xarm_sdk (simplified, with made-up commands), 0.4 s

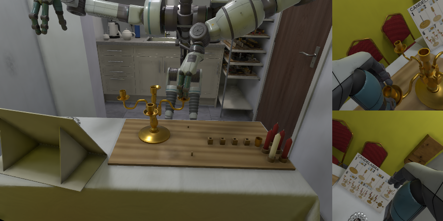R 604 -508 484, 0 0 -100, 100 0 0, 119, tips 21 -14 152, 30 130 154, 6 130 155. L 602 53 238, 0 -5 -100, -99 11 0, 30, tips 21 -33 154, 33 -83 155, 9 -83 154. Base. Camera 1419 96 565, -88 -14 -46, -16 99 1
right.set_servo_cartesian([604.1, -507.8, 484.1, -179.8, 0.1, 90.0])
right.set_gripper_position(850)
right.move_thumb(21.3, -13.6, 151.9)
right.move_index(29.9, 129.6, 153.6)
right.move_middle(5.7, 130.3, 154.5)
left.set_servo_cartesian([602.1, 52.6, 238.2, -179.7, -2.6, -96.5])
left.set_gripper_position(215)
left.move_thumb(21.3, -32.6, 153.7)
left.move_index(33.3, -83.4, 154.8)
left.move_middle(9.4, -82.8, 154.3)
base.move(0.0, 0.0, 0.0)

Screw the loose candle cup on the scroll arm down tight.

right.set_servo_cartesian([604.6, -509.2, 484.2, -179.9, 0.0, 90.0])
right.move_index(30.0, 129.5, 153.6)
right.move_middle(5.7, 130.2, 154.5)
left.set_servo_cartesian([603.6, 50.1, 238.2, -180.8, -2.0, -45.3])
left.set_gripper_position(212)
left.move_thumb(21.4, -32.6, 153.7)
left.move_index(33.3, -83.5, 154.7)
left.move_middle(9.4, -82.9, 154.4)
base.move(0.0, -0.2, 0.0)
